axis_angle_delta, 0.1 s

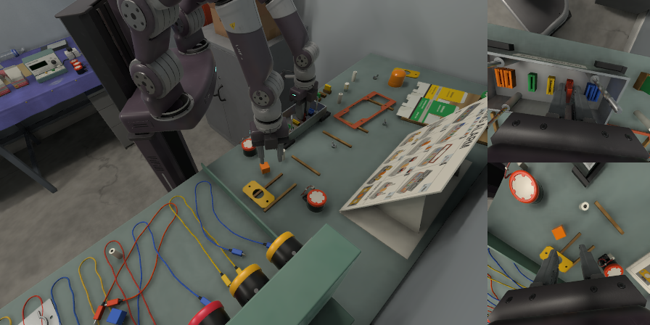R 339 -297 101, 0 0 -100, 100 10 0, 40. L 462 -28 33, 0 0 -100, 73 68 0, 16. Base. Camera 351 -757 618, -13 64 -75, 99 4 -13

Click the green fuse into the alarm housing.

right position: 0.0 0.0 0.0
left position: 0.1 0.0 0.3; rotation: -0.32 0.95 0.06 0.1
base: 0.0 0.0 0.0
